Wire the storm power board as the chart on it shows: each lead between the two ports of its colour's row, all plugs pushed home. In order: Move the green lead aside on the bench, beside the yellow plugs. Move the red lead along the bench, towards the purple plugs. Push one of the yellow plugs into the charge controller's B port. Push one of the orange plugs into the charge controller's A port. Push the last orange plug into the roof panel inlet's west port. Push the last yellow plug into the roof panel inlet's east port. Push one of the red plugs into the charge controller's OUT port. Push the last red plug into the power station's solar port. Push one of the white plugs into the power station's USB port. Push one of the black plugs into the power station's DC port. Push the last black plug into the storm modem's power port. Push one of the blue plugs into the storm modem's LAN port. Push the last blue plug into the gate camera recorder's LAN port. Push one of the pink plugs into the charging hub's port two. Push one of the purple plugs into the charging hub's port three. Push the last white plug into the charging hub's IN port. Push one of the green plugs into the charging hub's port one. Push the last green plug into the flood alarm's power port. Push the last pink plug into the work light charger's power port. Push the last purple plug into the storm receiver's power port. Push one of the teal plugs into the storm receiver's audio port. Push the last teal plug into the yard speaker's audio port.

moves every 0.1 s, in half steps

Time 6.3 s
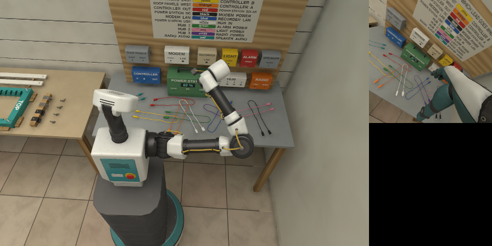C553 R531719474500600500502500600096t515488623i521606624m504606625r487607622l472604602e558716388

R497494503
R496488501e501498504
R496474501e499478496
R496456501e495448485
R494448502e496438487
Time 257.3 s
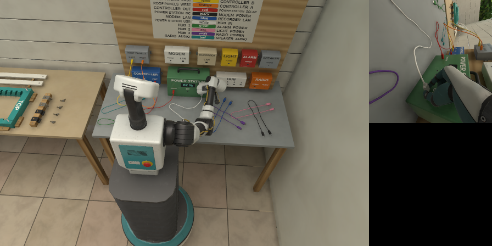C553 R532818559505580560400508498002t521536624i515563627m507544565r490542557l479541552e527783459

R500494506t499511497i501488497m500501499r500501499l500501499
Rt500513496i501487496
Rt501515495i502486496m500501498
Rt501516494i502485496
Rt501518493i503483495
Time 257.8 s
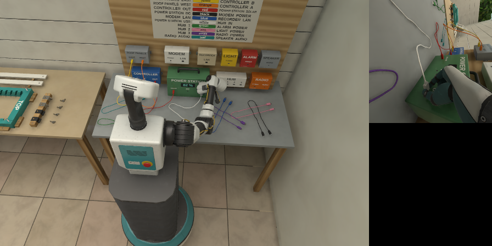C553 R532818559505580560400508497000t525539623i515564627m507545563r490543556l478542551e527782460

Rt500518492i503482494
Rt498514494
R498496492502504499500t495507497i502486496
R495496485502506499500t494507498i502485496
R495498478502506499500t493504499i502489497
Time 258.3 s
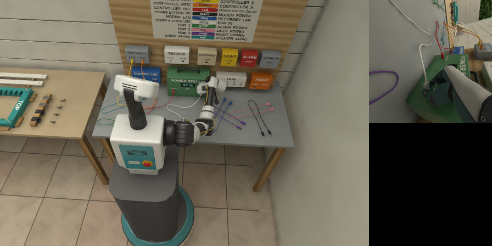C553 R532818558506579560400508500001t525539623i515563627m507545562r490543556l478542551e527784458

R496496480t493505499i501490497m500500501
R497496484r499500501l500499501
R498496492t496506498m500499502
Rr500499501
hold
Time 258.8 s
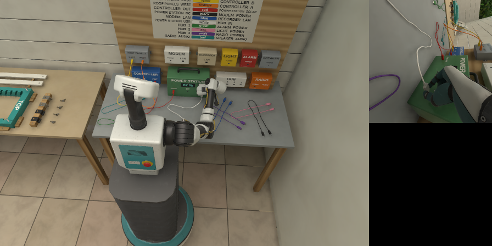C553 R532818556507579561400508501003t520536624i515563626m507544564r490542557l478541552e528786455

hold
hold
hold
hold
hold
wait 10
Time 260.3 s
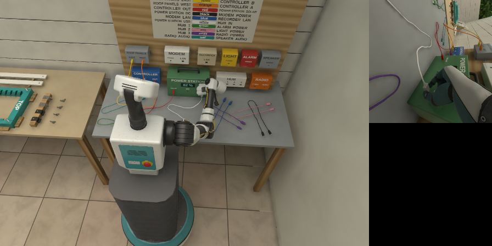C553 R531818556507579561400508501003t520536624i515563626m507544564r490542557l478541552e528786455

R499490477501502497500
R498480454501506497500
R497466436503512497500
R496452432508520498500t499509497i501489497
R494442435512528498500t500511496i502488497r500501499
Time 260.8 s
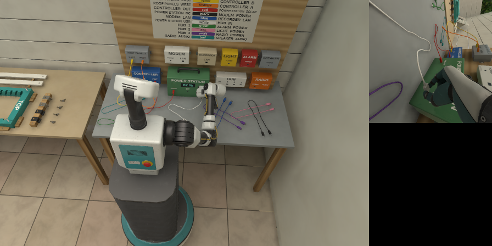C553 R532812546514577562401510509002t520536624i515563626m507544564r490542557l478541552e532792443

R494436439515530500500t501513496i502487497m500501499l501501499
R492436448515528500500t501514495i502486496
R493446458513524500500t501515495i502485496
R495466476509516501500t500515494m500500499
Rt499512496i502486496r499500499
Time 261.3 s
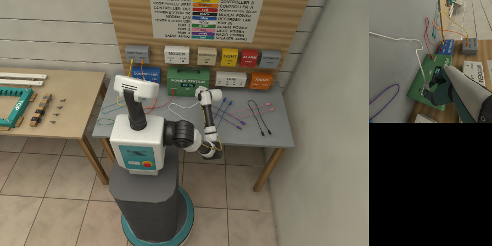C553 R531799534527571565405508530001t523538623i515564627m507545563r490543557l479542551e538795427

Rt496506498i502488497
Rt495504499i502489497m500500501
Rr500500501l500499501
Rm500499502
hold
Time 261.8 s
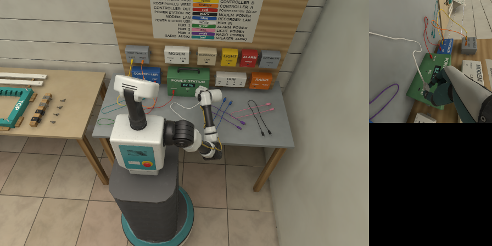C553 R531799534528570565405508532003t520536624i515563627m507545564r490543557l478541552e538795427

hold
B498502500
B491508500
R495496497 B481518501
B472527501
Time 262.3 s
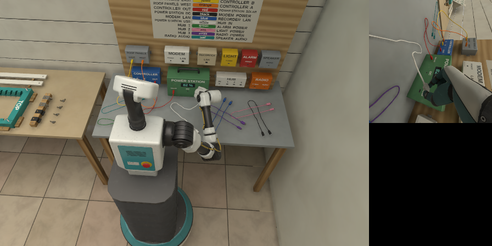C553 R529800532527571565405508532002t520536624i515563627m507544565r490543557l478541552e534796423

B468531501
B469529501
B477522501
hold
hold
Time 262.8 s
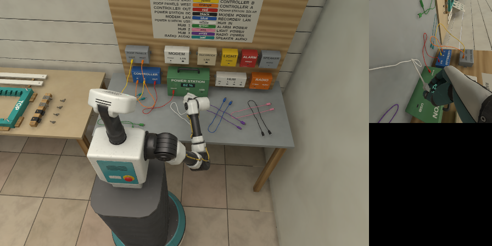C553 R513798518528570566405508531002t520536624i515563627m507544565r490543557l478541552e522795412

hold
hold
hold
hold
hold
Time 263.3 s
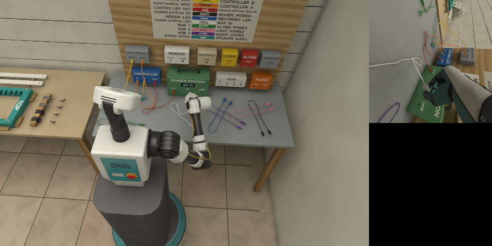C553 R515799520527570566405508531002t520536624i515563627m507544565r490543557l478541552e522796412

hold
hold
hold
hold
hold
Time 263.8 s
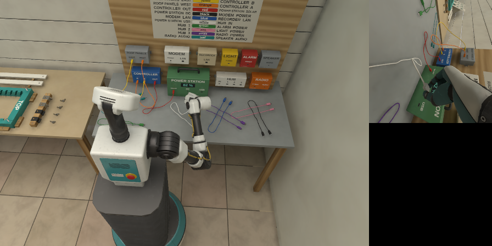C553 R515799520527570565405508531002t520536624i515563627m507544565r490543557l478541552e522796412

hold
hold
hold
hold
hold
R500522515505510503500
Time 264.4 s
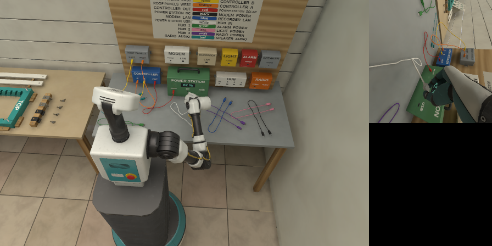C553 R515799520527570566405508531002t520536624i515563627m507544565r490543557l478541552e522796412

R502548533509522503500
R503578549512532505500t499508497r500499501
R502590556516538504500t499510497i501489497r500499500
R502598556516536504500t500512496i501488497m500501499r500500499
R502592547513528502500t501514495i502487496l500501499
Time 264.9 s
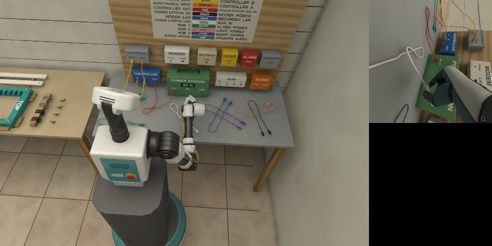C553 R517818531541566564416500554002t520536624i515563627m507544564r490542557l478541552e503803414

R503574539508518500500t502515495i502486496r500501499
R506554527t502516494i502485495m500500499r500501499
R508538520
R509530516502502499500t499514495
R505518509t497508497i502488497
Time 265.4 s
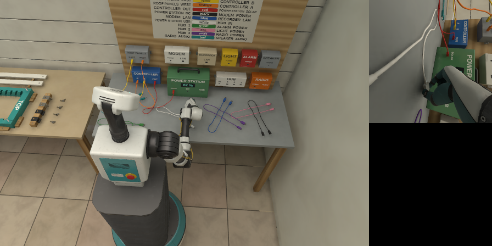C553 R519831538546563562421498561001t524538623i515563626m507545563r490543556l478542551e497803418

Rt494504499i501490498
Rt497506498
R499500498t499509497i502487496
Rt499506498i502489497m499500501
Rt499507498r500499501l501499501
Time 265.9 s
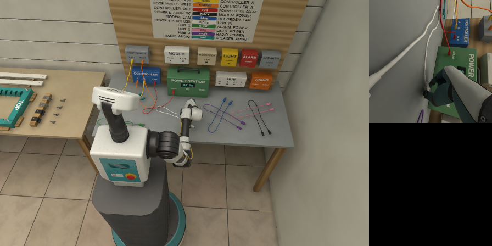C553 R519833539546563562421497561002t519537624i515564627m507545563r490543556l478542551e497803419

Rt500503499i501494499
R499498498t501500500i499500500m501500499r500501500l500501500
Rt500498500i499502500m501500499r500501499l500501499
R499498498t501496500i500504499
R499492498t500489501i500507499m500500502r500499502l500499501
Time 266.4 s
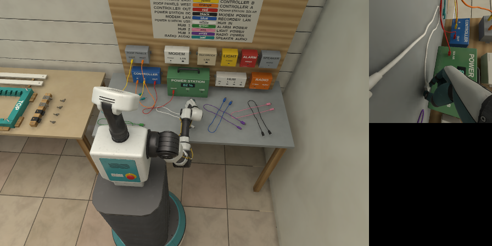C553 R519833539546563562421497561005t519536624i515567627m507545563r490543556l478542551e497803419

R499482498t498487501i500505499m500497504r500498506l501497503
R498472499t496488500i500501499m499499509r500499504l501497504
R498468499502502499500t497497500m499499507r500497504l501499505
R498468501495500504500i500498500m499501506r500498504
R501470502485500511500i500498500m500500502r500499505l500499503
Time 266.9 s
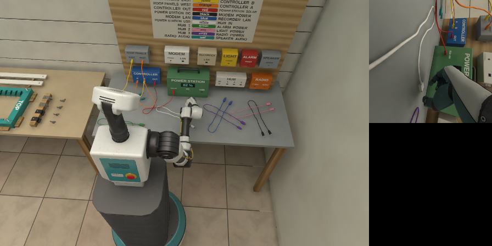C553 R519829538547563562421497562018t516523624i515570625m506543571r490540562l479539556e498803419

R501468504476500518500m500500502l500500502
R501472504473500523500m500501502l500500502
R503470503472498523500
R502472501472498523500
R501476502478500517500
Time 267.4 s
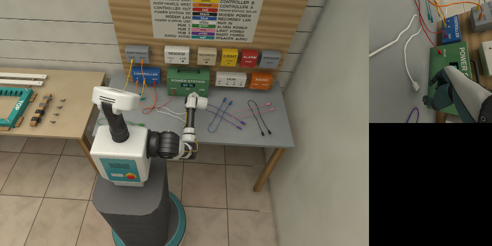C553 R520822539533583545421497562016t516525624i515569625m506544574r490540566l478539559e505796429

R498486501488500510500
hold
hold
hold
hold
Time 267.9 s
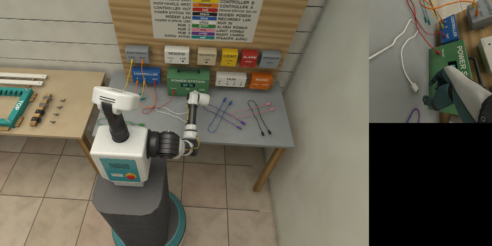C553 R520821539529587541421497562016t516525624i515569625m506544574r490540566l478539559e506794432

R493504496506508492500
R486510494511516488500
R478516490514520485500
R481514491516520485500
R487520491516514485500
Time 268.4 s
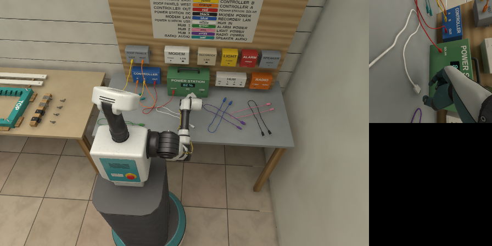C553 R517824538541580544429498570016t516525624i515569625m506544574r490540566l478539559e497800427

R493522496516506485500
R497522497516500483500
R497522497516500483500
R496526495514500483500
R494528495514500485500
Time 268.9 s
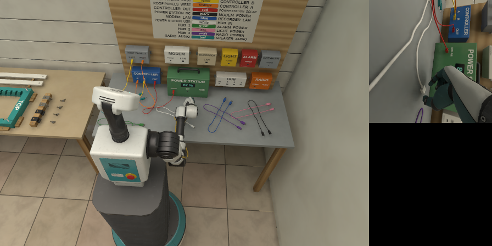C553 R517831538553566553431498572016t516525624i515569625m506544574r490540566l478539559e491803420

R495526497510500491500
R498520499
R500508500
R499504498
hold
Rt501505500i500494500
